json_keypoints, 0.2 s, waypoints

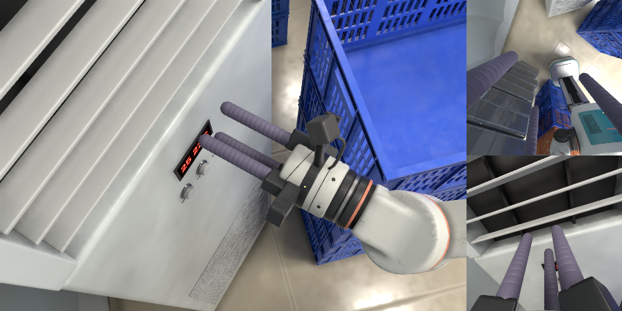R 821 -142 1524, 100 0 1, -1 -86 50, 40. L 612 241 1384, 0 0 -100, 0 -100 0, 116. Camera 660 15 2007, 25 -26 -93, -85 -52 -8
{"right": {"points": [700.6, -141.3, 1522.9, 820.8, -115.8, 1508.7, 820.5, -167.4, 1538.6]}, "left": {"points": [612.1, 241.5, 1503.7, 612.3, 173.1, 1383.9, 612.2, 309.1, 1383.5]}}

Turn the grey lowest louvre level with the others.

{"right": {"points": [670.0, -141.5, 1522.6, 790.1, -98.7, 1497.7, 789.9, -184.9, 1547.8]}, "left": {"points": [613.3, 241.5, 1502.9, 613.6, 173.3, 1383.0, 613.5, 309.3, 1382.8]}}
